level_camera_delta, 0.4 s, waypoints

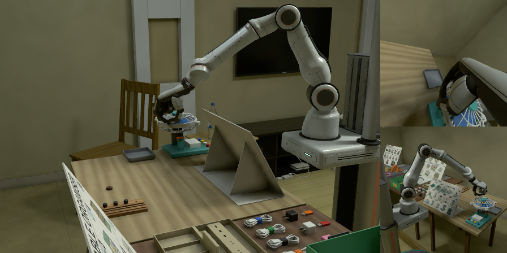R -109 451 1754, -8 100 2, -92 -8 38, 1, tips 25 50 154, 26 80 157, 9 64 89, -14 61 80, -31 60 73. Base. Camera 631, 0 26 97, 100 1 0

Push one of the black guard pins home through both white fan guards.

R496487504500500500499t501505498i501496498m500500500r500500500l501500501 B500500500
